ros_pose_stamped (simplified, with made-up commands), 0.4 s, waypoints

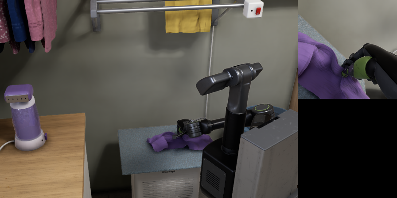R 547 -226 73, 31 -16 -94, 84 -43 35, 0, tips 16 45 112, 25 58 111, 7 55 116, -12 48 55, -26 46 51. Camera -578 814 1149, 70 -52 -50, -60 -80 -1
pose: {position: {x: 0.5469, y: -0.2262, z: 0.0729}, orientation: {x: 0.839, y: 0.515, z: 0.093, w: 0.150}}
gripper: {position: 0.0000}
thumb: {thumb_x: 0.0161, thumb_y: 0.0445, thumb_z: 0.1124}
index: {index_x: 0.0248, index_y: 0.0575, index_z: 0.1114}
middle: {middle_x: 0.0070, middle_y: 0.0547, middle_z: 0.1160}
ring: {ring_x: -0.0119, ring_y: 0.0480, ring_z: 0.0549}
little: {little_x: -0.0258, little_y: 0.0458, little_z: 0.0511}

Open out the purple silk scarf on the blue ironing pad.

pose: {position: {x: 0.5264, y: -0.2147, z: 0.0506}, orientation: {x: 0.848, y: 0.520, z: 0.054, w: 0.089}}
thumb: {thumb_x: 0.0238, thumb_y: 0.0848, thumb_z: 0.0874}
index: {index_x: 0.0232, index_y: 0.0461, index_z: 0.1067}
middle: {middle_x: 0.0023, middle_y: 0.0315, middle_z: 0.1019}
ring: {ring_x: -0.0120, ring_y: 0.0473, ring_z: 0.0551}
little: {little_x: -0.0254, little_y: 0.0449, little_z: 0.0513}
